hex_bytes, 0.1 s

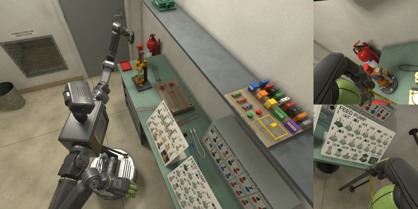R -126 908 167, -1 100 0, 100 1 -6, 96, tips 15 -12 123, 21 106 124, 4 106 125, -13 107 122, -28 104 102. L -183 811 1270, 4 99 12, -51 12 -85, 2, tips 13 -37 124, 24 -53 125, 5 -55 125, -10 -43 56, -22 -42 51. Base. Camera 2114, 3 80 60, 100 -4 0

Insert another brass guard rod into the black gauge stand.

8057F67FB8008008000008008008008008008008008008008008008008008008007F181586B800800800FFF800800800800800800800800800800800800800800800800800800
